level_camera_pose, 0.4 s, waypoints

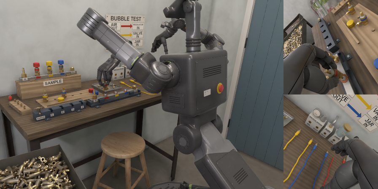R 126 244 1441, 0 100 0, -69 0 73, 96, tips 15 -12 123, 21 106 124, 4 106 125, -13 107 122, -28 104 102. L -169 376 1152, 0 100 0, 71 0 70, 15, tips 15 -31 124, 24 -61 125, 6 -62 125, -10 -43 56, -22 -41 51. Base. Camera 479, 2 35 94, 100 -6 0
R531561610500600500431500573096t500500500i500500500m500500500r500500500l500500500 L458594538500600500571500570015t500500500i500500500m500500500r500500500l500500500 B500500500

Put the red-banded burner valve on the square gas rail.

L458598538500600499569500572000t501485495i499506498m500508497
